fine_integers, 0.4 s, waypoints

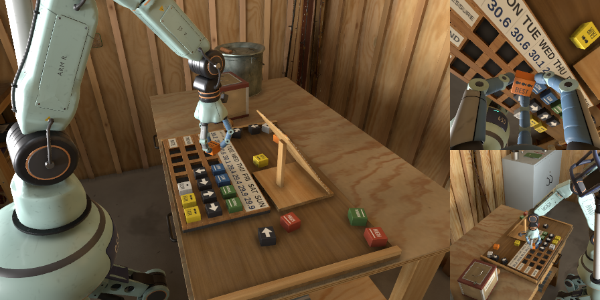R 366 148 102, 1 1 -100, 31 -95 0, 40, tips 0 -28 147, 24 14 147, -25 14 146. Base. Camera 200 -645 586, 21 82 -53, 96 -27 -4
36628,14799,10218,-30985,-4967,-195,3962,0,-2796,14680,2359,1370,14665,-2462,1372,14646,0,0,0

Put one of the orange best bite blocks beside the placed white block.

28462,10744,10006,-31264,3032,31,2479,0,-2394,14573,1808,1027,14459,-2009,1146,14490,-19,0,1
